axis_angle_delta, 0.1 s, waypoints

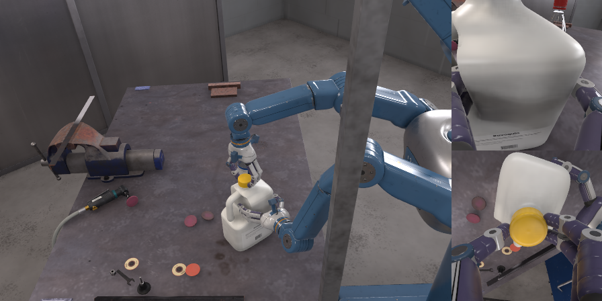R 672 -77 1122, -2 0 -100, -81 58 2, 38, tips 0 -27 144, 12 28 146, -12 28 146. L 630 -70 1016, 45 -87 -21, -89 -47 0, 105, tips 0 60 147, 12 -63 147, -12 -61 147. Camera 637 849 1970, 7 -78 -62, -100 -3 -8

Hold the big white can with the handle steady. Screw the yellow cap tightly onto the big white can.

right position: 0.1 -0.1 0.1; rotation: 0.35 -0.32 0.88 0.2; gripper: 2.4; thumb: 0.0 3.1 -1.4; index: 0.0 -2.8 -1.0; middle: 0.0 -2.7 -0.9
left position: 0.1 0.0 0.0; rotation: 0.01 -0.91 0.42 0.2; gripper: 9.1; thumb: 0.0 -3.6 -0.1; index: 0.0 3.4 0.1; middle: 0.0 3.4 0.0
